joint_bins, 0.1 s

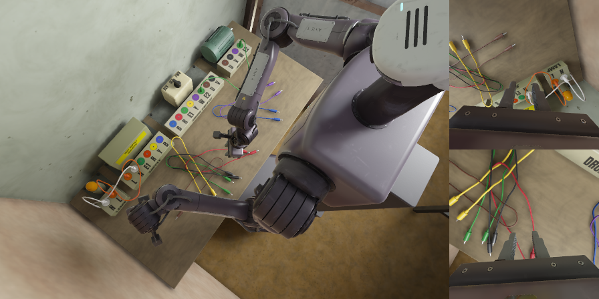R joints 65 4 -119 97 -50 -39 -40, 284 75 902, 18 17 -97, 60 -80 -3, 30. L joints -5 0 29 116 52 -104 -114, 368 426 1030, 26 -4 -97, 57 81 12, 30. Torso joints 927. Base. Camera 173 327 1939, 11 -23 -97, -80 -59 5

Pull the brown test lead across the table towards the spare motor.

128 125 126 125 129 129 123 69 128 128 128 128 128 128 128 70 128 128 128 128
